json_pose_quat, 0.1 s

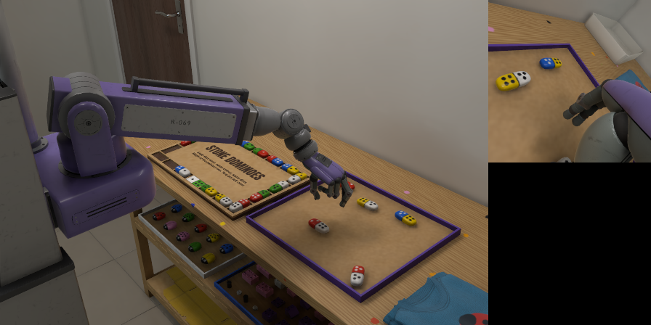R 560 -227 84, 0 0 -100, 45 -89 0, 55, tips 15 12 122, 24 83 123, 7 83 123, -9 31 79, -19 32 70. Base. Camera -303 -1089 883, 50 72 -49, 80 -60 -6
{"arm": {"position": [0.560, -0.227, 0.084], "rotation": [0.002, -0.973, -0.231, 0.001], "gripper": 0.055, "thumb": [0.015, 0.012, 0.122], "index": [0.024, 0.083, 0.123], "middle": [0.007, 0.083, 0.123], "ring": [-0.009, 0.031, 0.079], "little": [-0.019, 0.032, 0.070]}, "base": [0.000, 0.000, 0.000]}

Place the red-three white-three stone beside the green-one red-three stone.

{"arm": {"position": [0.534, -0.292, 0.079], "rotation": [0.000, -0.968, -0.252, 0.000], "gripper": 0.056, "ring": [-0.009, 0.031, 0.078], "little": [-0.018, 0.032, 0.071]}}
